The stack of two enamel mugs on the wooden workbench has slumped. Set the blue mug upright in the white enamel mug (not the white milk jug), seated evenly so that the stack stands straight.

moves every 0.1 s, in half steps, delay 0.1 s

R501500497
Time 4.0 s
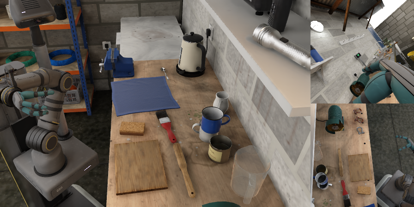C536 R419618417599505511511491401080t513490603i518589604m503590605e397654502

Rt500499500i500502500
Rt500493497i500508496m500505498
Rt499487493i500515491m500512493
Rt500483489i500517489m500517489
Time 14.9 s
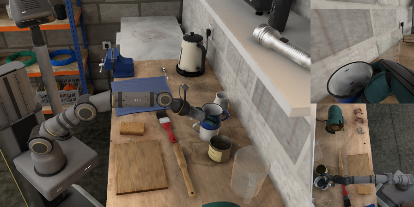C536 R558681472573553544551501414080t513488603i517583606m504580605e431665469

Rt500501500i500501500m500502500
R492494495t500498499i500504498m500507500
R484488489t500493496i500514493m500514497
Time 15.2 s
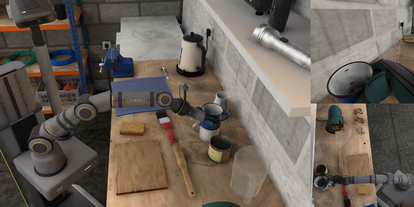C536 R558681472573553544551501414080t512487602i518585606m504582605e431665469

R468476480t500488492i500519488m500517493
R453466471t499486491i500521485m500519489
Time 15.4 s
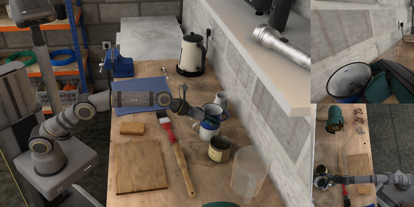C536 R556680471573553544551501414080t512481599i517596601m503594603e429663469

R438454461t500488490i500515488m500517488
R424446456
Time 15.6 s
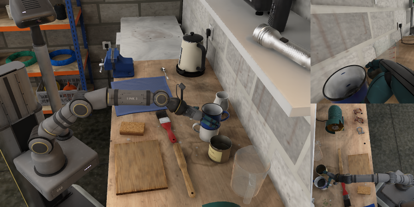C536 R554678469573553544551501414080t512474594i517604594m503602597e428660469

R418440450
R416440449
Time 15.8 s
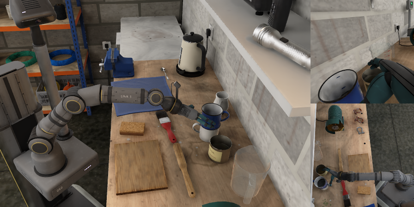C536 R548674466573553544551501414080t512470590i518610590m503610592e422655467

R423446454
R436454462
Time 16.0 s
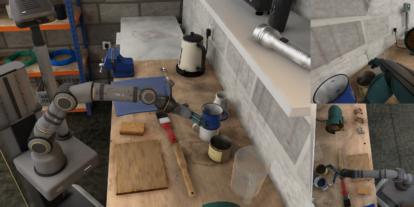C536 R541669462573553544551501414080t512469589i518610590m503611591e416649465

R458470475
hold
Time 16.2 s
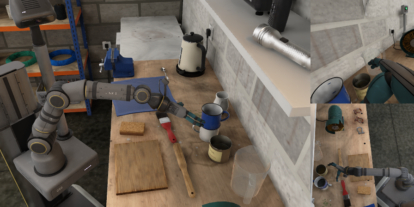C536 R536666459573553544551501414080t512469589i518610590m503611591e410646464

R493494493
hold
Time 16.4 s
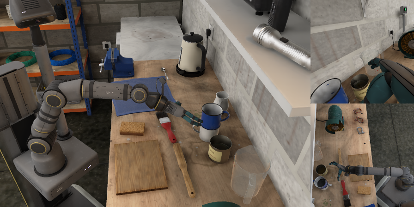C536 R535665458573553544551501414080t512469589i518610590m503611591e408645463

hold
hold
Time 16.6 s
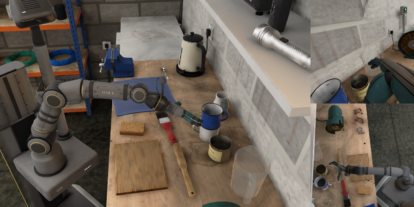C536 R535664458573553544551501414080t512469589i518610590m503611591e408645463

hold
hold
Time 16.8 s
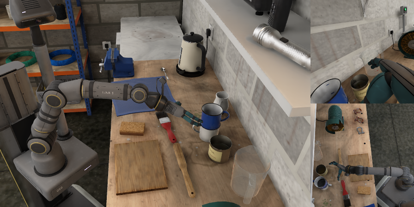C536 R535664458573553544551501414080t512469589i518610590m503611591e408645463

hold
hold
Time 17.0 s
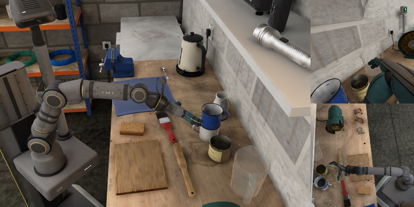C536 R535664458573553544551501414080t512469589i518610590m503611591e408645463

hold
hold
